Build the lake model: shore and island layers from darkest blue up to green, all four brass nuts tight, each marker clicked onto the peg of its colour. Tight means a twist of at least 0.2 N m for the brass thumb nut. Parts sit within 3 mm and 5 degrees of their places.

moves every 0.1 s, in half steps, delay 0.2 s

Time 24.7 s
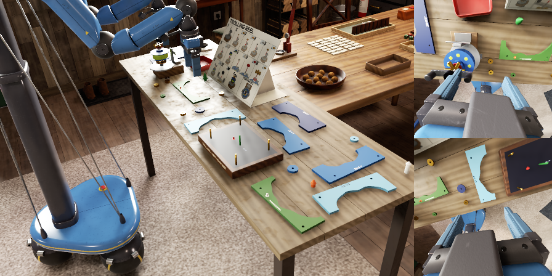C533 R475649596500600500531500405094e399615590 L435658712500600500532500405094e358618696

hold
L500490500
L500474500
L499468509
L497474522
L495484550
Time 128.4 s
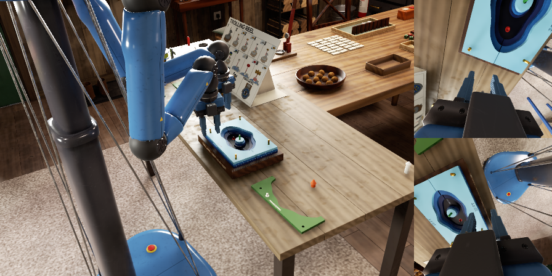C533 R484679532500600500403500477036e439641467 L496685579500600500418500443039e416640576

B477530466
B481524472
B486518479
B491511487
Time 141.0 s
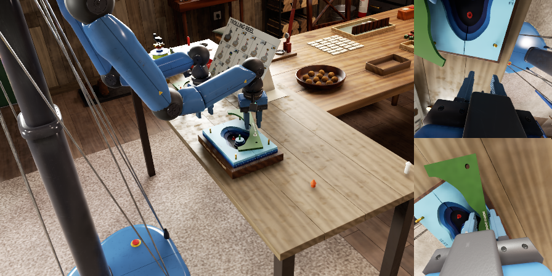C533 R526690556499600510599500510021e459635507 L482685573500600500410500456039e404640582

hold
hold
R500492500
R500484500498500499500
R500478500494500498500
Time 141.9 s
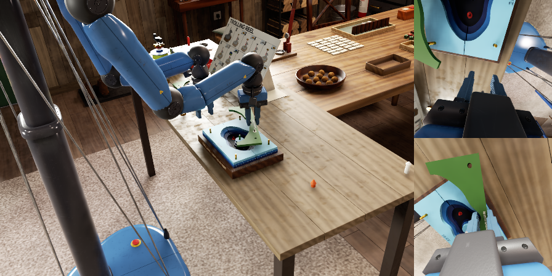C533 R526685555500600505599500510020e460635509 L482685573500600500410500456039e404640582

hold
hold
R500500500
hold
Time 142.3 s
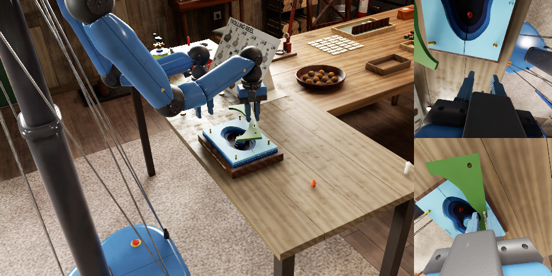C533 R526683555500600500599500510020e460634510 L482685573500600500410500456039e404640582

R500500500500494500500
R503500499500486500500
R505500496500478500500
R506500495500472500500
R505500496500468500500
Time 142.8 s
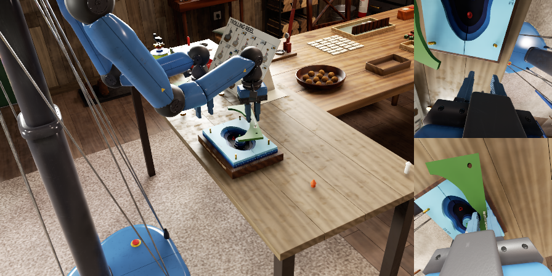C533 R526683555500600500598500520020e461634510 L482685574500600500410500456039e404640582

R505502496500470500500
R505508496500478500500
R505512496500486500500
R504512498
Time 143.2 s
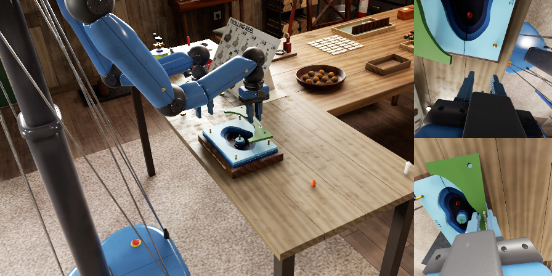C533 R527683554500600500592500539020e461634510 L482685573500600500410500456039e404640582

R500508500
hold
R498500499
hold
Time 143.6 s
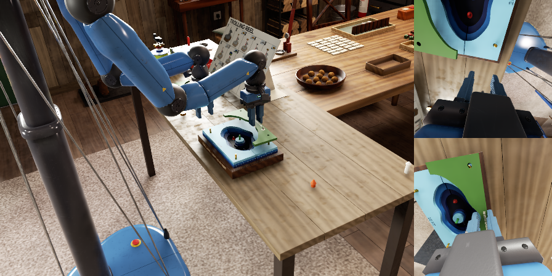C533 R528686554500600500590500543020e462634510 L482685573500600500410500456039e404640582

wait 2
R500502500500498500500
R498504499500496500500
R498504499500496500500
R500504500500496500500
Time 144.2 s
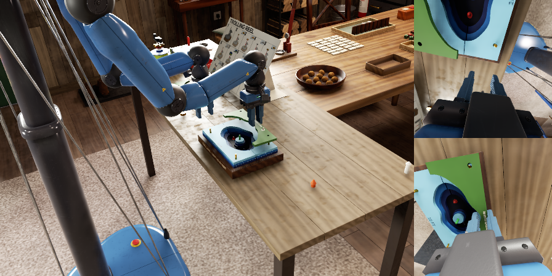C533 R528686554500600500590500544020e461634509 L482685573500600500410500456039e404640582

R500508500
R500512500
R498516499
R498518499
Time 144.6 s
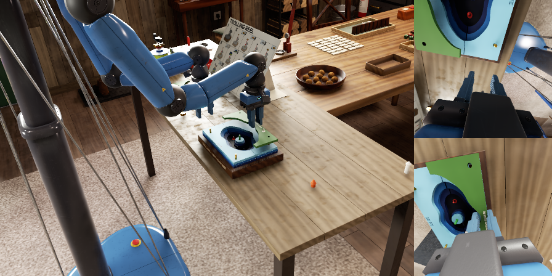C533 R528688554500600500589500546020e461634509 L482685573500600500410500456039e404640582

R500518500
R500516500
R500510500
hold
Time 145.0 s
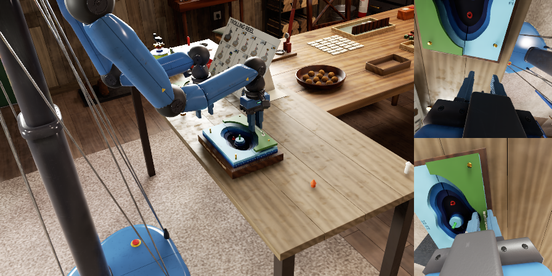C533 R528692553500600500589500546020e461634509 L482685573500600500410500456039e404640582

hold
R500500500500500500514
R500500500500500500509
hold
hold
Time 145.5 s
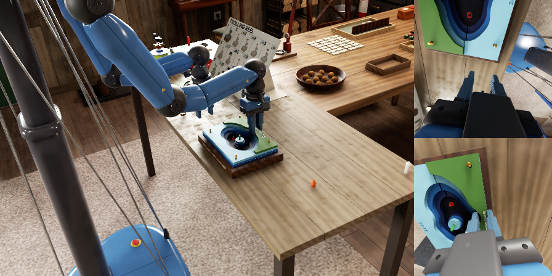C533 R528693553500600500589500546020e461634509 L482685573500600500410500456039e404640582

hold
hold
L499500502
R499486502 L491500513
R500472500 L481502531
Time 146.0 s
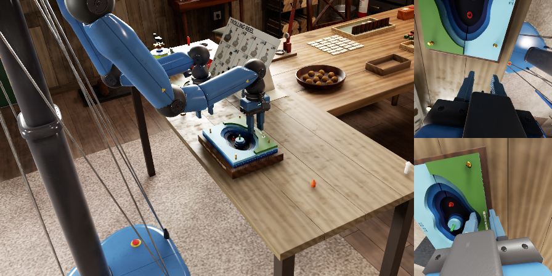C533 R528693553500600500589500546029e461634509 L482685574500600500410500456039e404640582

R517470490498504499500 L468506556
R537478475498508499500 L458508578
R561482462500512500500 L450508589
R579484450500516500500 L449508591
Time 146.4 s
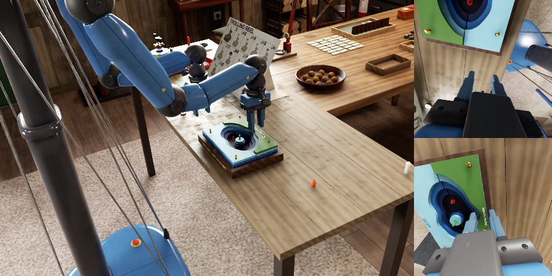C533 R532688551500600500590500543029e464633509 L476686585500600499410500456039e397642584

R586484446500518500500 L449510591
R586484443500518500500 L448510593
R588484444500518500500 L448508593
R588484444500518500500 L448508593
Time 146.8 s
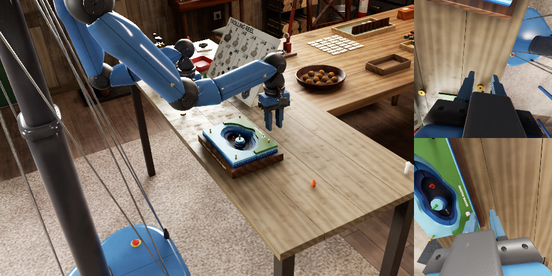C533 R550684539500600500595500531029e477626508 L464688606500600499410500456039e388643586

R584482446500518500500 L447508594
R580484448499518497500 L447508594
R562488460499514497500 L449508594
R540490474500508500500 L449510594
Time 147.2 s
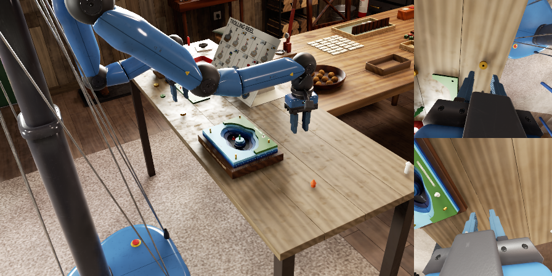C533 R569681527500600500598500518029e493612506 L452690626500600499410500456039e384643586

R521494488 L447508594
L447508594
L449510594
L451512592
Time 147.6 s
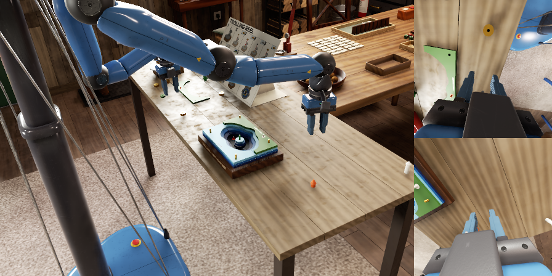C533 R575680524499600500599501514029e499605505 L441692646500600499410500456039e386643590

L460514575
L472516554
R501500498 L484514530
L495508511
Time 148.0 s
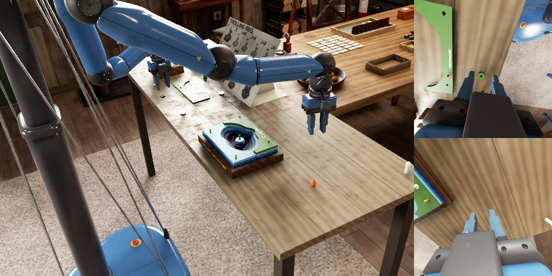C533 R575680524500600500599500514029e499605505 L432695661500600499410500456039e388642596

L499504502
hold
hold
hold
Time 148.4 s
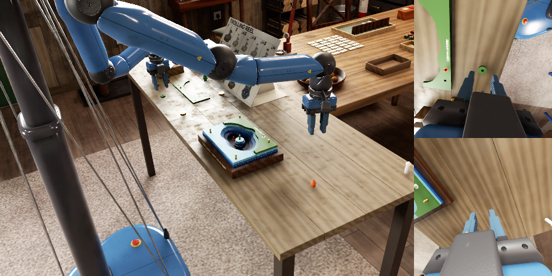C533 R575680524500600500599500514029e499605505 L431697664500600499410500456039e388642597

hold
L500514500
L500530500
L500540500
L500540500
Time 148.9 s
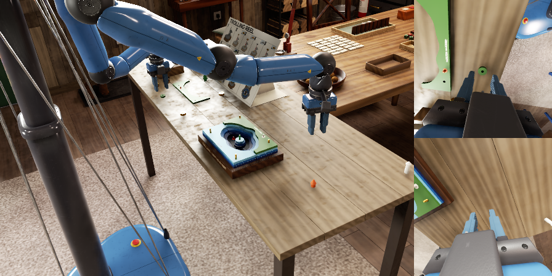C533 R575680524500600500599500514029e499605505 L431700664500600499410500456039e388642597

L500530500
L500518500
L500508500
L500502500
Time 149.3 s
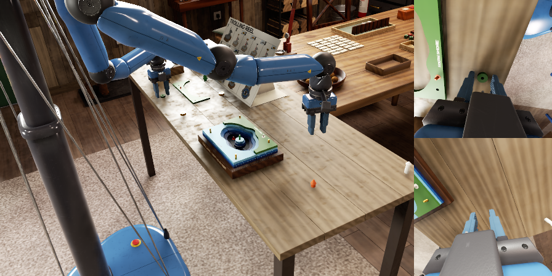C533 R575680524500600500599500514029e499605505 L431707664500600499410499456039e389642597

hold
L500500500500500500461
hold
hold
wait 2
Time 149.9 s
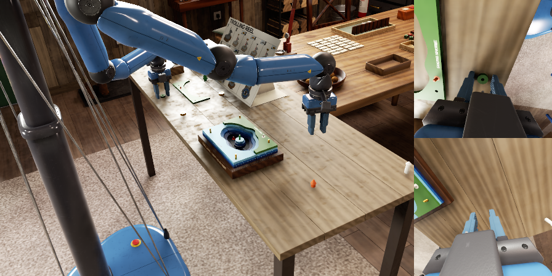C533 R575680524500600500599500514029e499605505 L431707664500600499410500456027e389642597

hold
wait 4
L501484496
L506470487
L523468463
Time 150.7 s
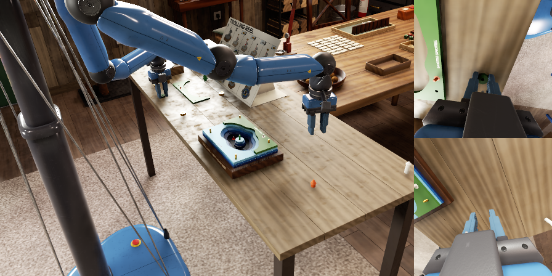C533 R575680524500600500599500514029e499605505 L431707664500600499410499456023e388642597

L542474436
L553478420
L557482411
L558484409
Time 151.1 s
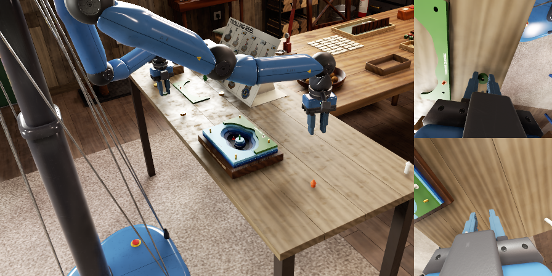C533 R575680524500600500599500514029e499605505 L438701654499600500410499456023e387643591

L560484410
L561484408
L559484407
L559484407
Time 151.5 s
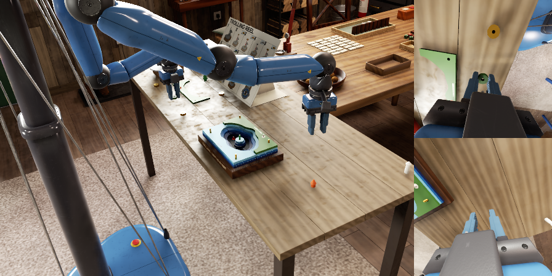C533 R575680524500600500599500514029e499605505 L451697634499600500410500456023e386643588

L561484408
L561484408
L561484408
L561484408498502499500
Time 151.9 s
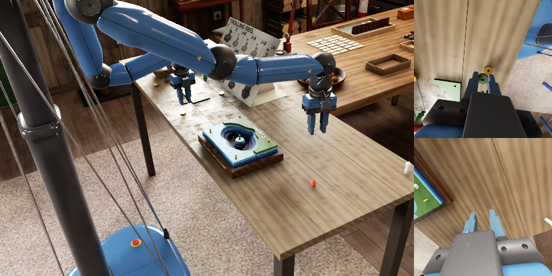C533 R575680524500600500599500514029e499605505 L466693611500600500410500456023e390643587

L561482408
L561482408
L561482408
L561484408
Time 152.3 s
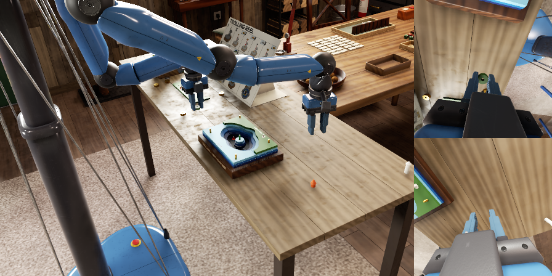C533 R575680524500600500599500514029e499605505 L478690594500600500410500457023e400641585

L561484408
L561482408
L561482408
L560482410
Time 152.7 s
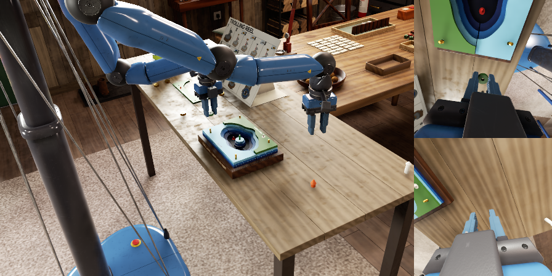C533 R575680524500600500599500514029e499605505 L493686571500600500410500457023e414637580

L558482409
L558484409
L556486412
L546494430
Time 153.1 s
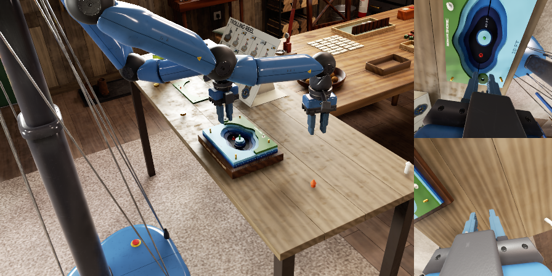C533 R575680524500600500599500514029e499605505 L504683553500600500410500457023e429628571

L533502450
L517506475
L506506495
hold
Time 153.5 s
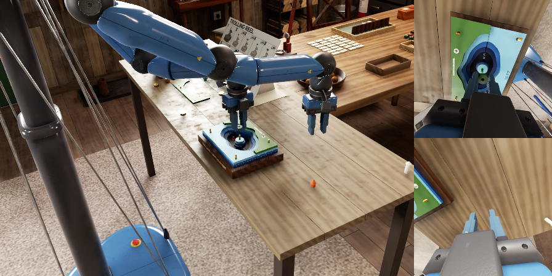C533 R575680524500600500599500514029e499605505 L514682539500600500410500457023e438620565

hold
hold
hold
hold
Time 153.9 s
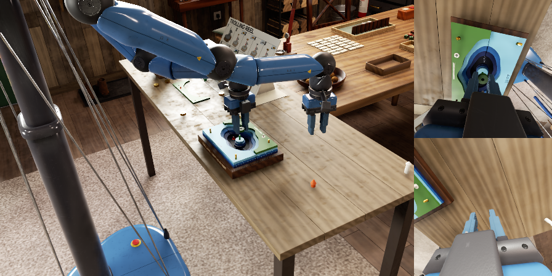C533 R575680524500600500599500514029e499605505 L514683539500600499410500457023e438620565

L495510507
L491518513
L494520513
L497518508
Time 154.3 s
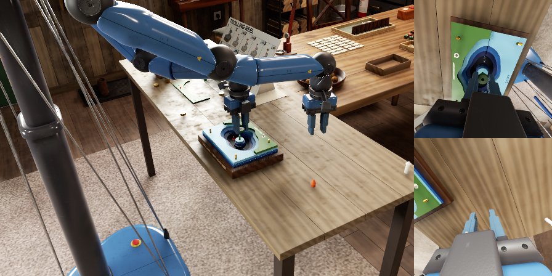C533 R575680524500600500599500514029e499605505 L513685541500600500410500457023e437621566

L498516503
L498514499
L498516499
L500518500
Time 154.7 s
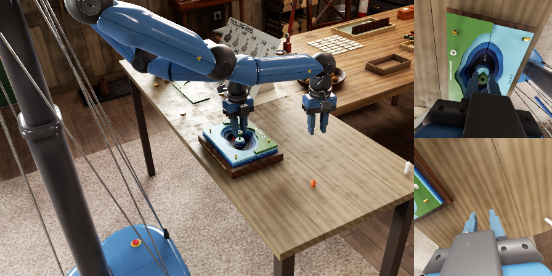C533 R575680524500600500599500514029e499605505 L513689542500600500410500457023e437622566

L500518500
L500516500
L500510500
hold
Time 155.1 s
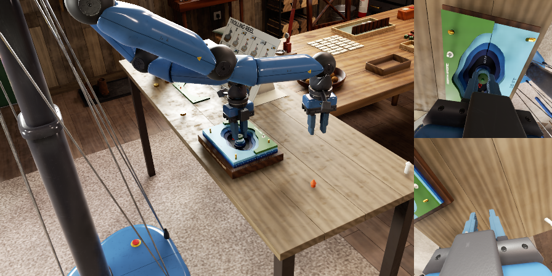C533 R575680524500600500599500514029e499605505 L513693542500600500410500457023e437621566

hold
L498500499500500500515
L498500499500500500509
hold
hold
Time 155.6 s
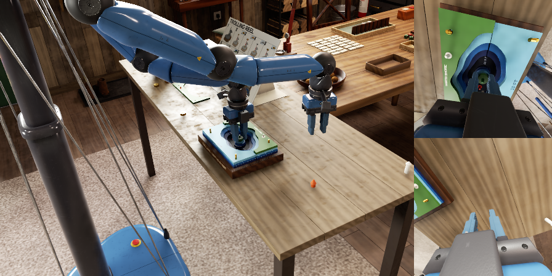C533 R575680524500600500599500514029e499605505 L513693542500600500410500457024e437621566

L500492500
L499478502
L495470511500500500505
L486478534
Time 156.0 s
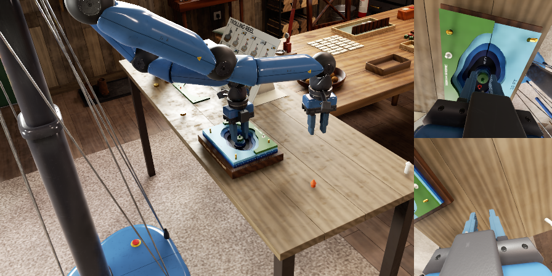C533 R575680524500600500599500514029e499605505 L513690542500600499410500457032e437622566

L473492559
L463498584
L457500597
L455502600
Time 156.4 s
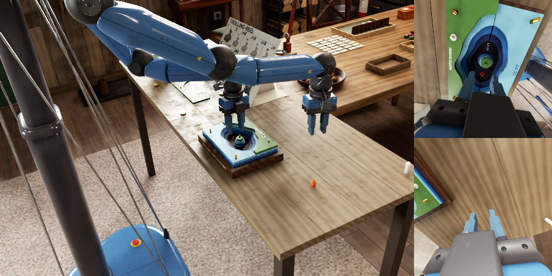C533 R575680524500600500599500514029e499605505 L507688554500600499410500457037e429629573

L455504600
L455504600
L458504600
L458504600502498501500
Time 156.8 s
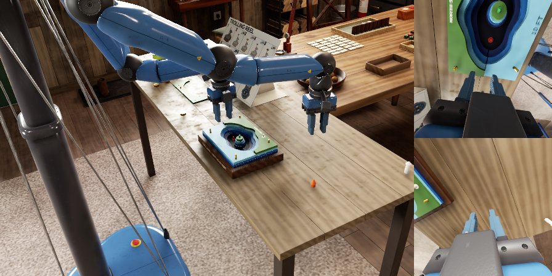C533 R575680524500600500599500514029e499605505 L497689576500600499410500457037e417636582

L458504600
L455504600
L455504600
L458504600
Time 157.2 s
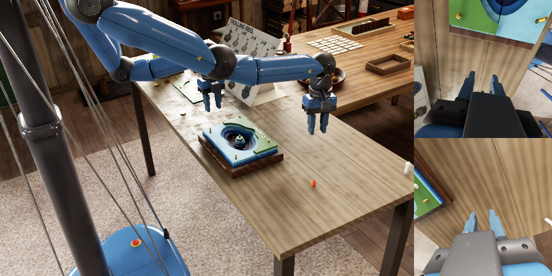C533 R575680524500600500599500514029e499605505 L488690598500600499410500456037e409639588

L458506600
L456506598
L458504600
L458506600
